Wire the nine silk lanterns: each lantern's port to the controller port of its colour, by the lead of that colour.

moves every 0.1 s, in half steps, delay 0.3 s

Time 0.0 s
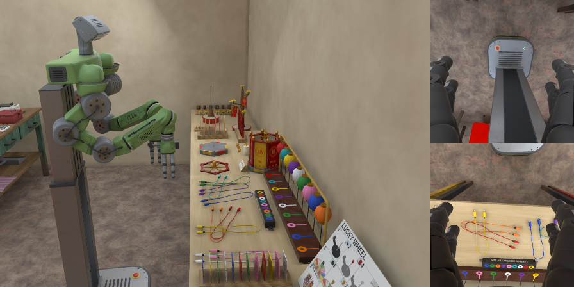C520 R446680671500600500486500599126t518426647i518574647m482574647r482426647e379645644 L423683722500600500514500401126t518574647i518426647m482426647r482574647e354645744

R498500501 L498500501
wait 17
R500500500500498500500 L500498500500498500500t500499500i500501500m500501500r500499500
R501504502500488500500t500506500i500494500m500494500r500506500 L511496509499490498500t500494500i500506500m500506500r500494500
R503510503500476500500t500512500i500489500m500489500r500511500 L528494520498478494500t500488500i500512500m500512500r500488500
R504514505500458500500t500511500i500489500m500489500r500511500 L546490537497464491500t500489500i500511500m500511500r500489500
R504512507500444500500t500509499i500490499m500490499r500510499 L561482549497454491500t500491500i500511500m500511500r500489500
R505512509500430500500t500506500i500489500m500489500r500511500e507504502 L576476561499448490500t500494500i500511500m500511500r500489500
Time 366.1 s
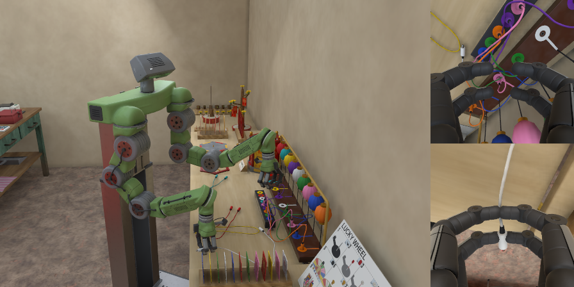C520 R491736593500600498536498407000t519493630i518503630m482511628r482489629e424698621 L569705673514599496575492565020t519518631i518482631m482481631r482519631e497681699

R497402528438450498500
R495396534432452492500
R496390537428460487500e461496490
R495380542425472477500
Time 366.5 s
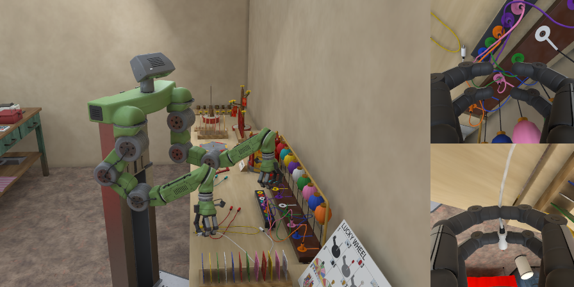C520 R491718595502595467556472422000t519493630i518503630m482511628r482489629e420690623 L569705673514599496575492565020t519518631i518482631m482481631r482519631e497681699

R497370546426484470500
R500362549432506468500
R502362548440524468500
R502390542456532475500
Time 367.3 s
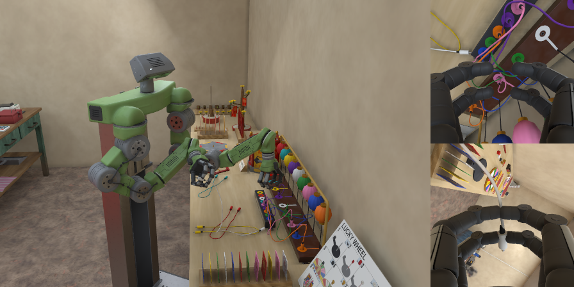C520 R491665611526523406549413492000t519493630i518503630m482511628r482489629e420681626 L569705673514599496575492565020t519518631i518482631m482481631r482519631e497681699

R502406529480528492500
R500390532481524494500
R496396527486514496500
R496412520492506496500
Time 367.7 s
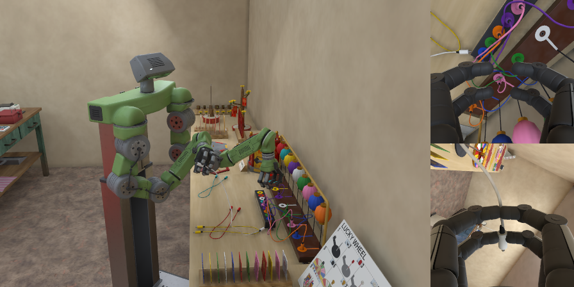C520 R491651615507510401542409494000t519493630i518503630m482511628r482489629e437690639 L569705673514599496575492565020t519518631i518482631m482481631r482519631e497681699

R497428516
R496434514
R498436511
R498436511
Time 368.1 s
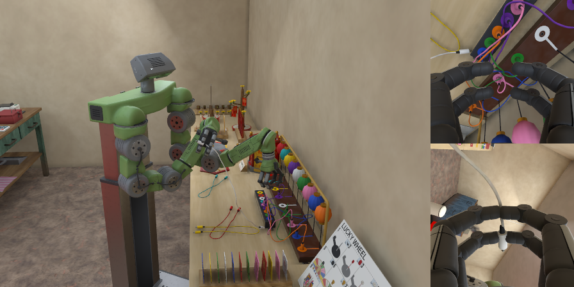C520 R492630621495501400538408498000t519493630i518503630m482511628r482489629e448680648 L569705674514599496575492565020t519518631i518482631m482481631r482519631e497681699

R498436511
R495436510
R494434508498500501500
R496430508
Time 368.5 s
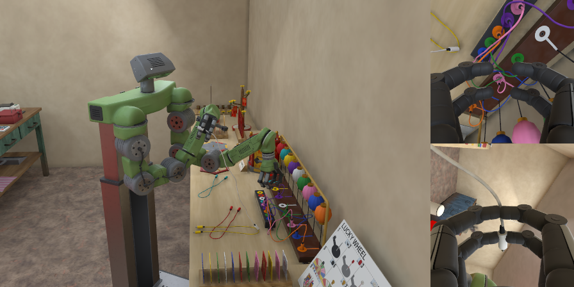C520 R492616624495500400538407498000t519493630i518503630m482511628r482489629e453671654 L569705674514599496575492565020t519518631i518482631m482481631r482519631e497681699

R497418510
R497406510
R498404507
R497412503
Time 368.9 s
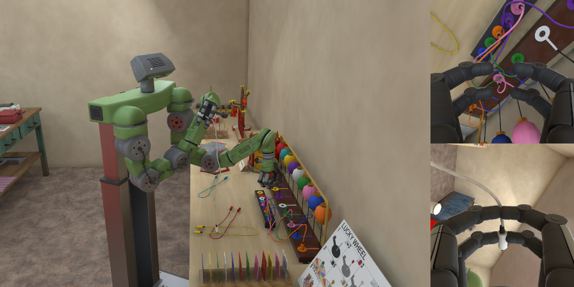C520 R491602627494500400538408498000t519493630i518503630m482511628r482489629e457661658 L569705674514599496575492565020t519518631i518482631m482481631r482519631e497681699

R494428500
R496450499
R496476499
hold
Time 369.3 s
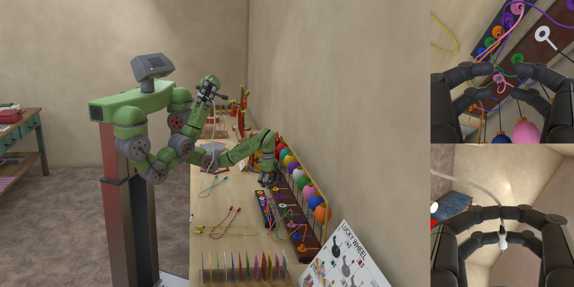C520 R492582628494500400538408498000t519493630i518503629m482511628r482489629e462646663 L569705674514599496575492565020t519518631i518482631m482481631r482519631e497681699

hold
hold
hold
hold
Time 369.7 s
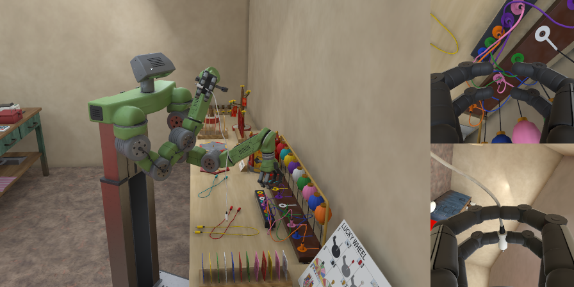C520 R491575628495500400538408498000t519493630i518503629m482511628r482489629e463640664 L569705674514599496575492565020t519518631i518482631m482481631r482519631e497681699

R494500496
hold
hold
hold
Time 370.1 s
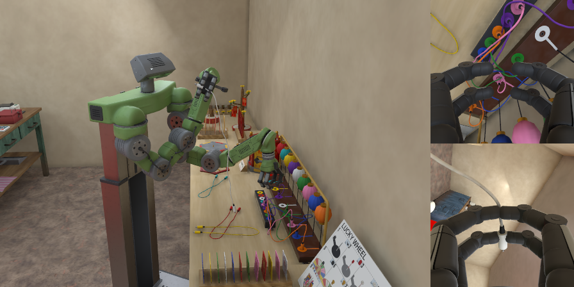C520 R491575629495499400538408499000t519493630i518503629m482511628r482489629e463641664 L569705674514599496575492565020t519518631i518482631m482481631r482519631e497681699

hold
hold
hold
R496500499
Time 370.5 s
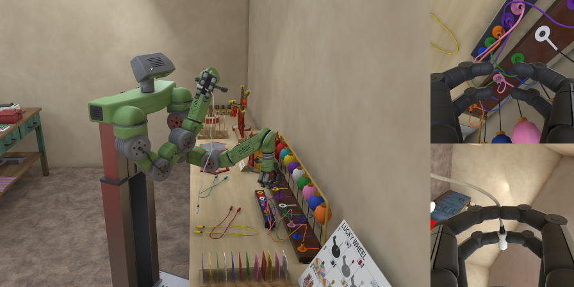C520 R491576628495499400538408498000t519493630i518503629m482511628r482489629e463641664 L569705674514599496575492565020t519518631i518482631m482481631r482519631e497681699

hold
Ri500469469
hold
hold
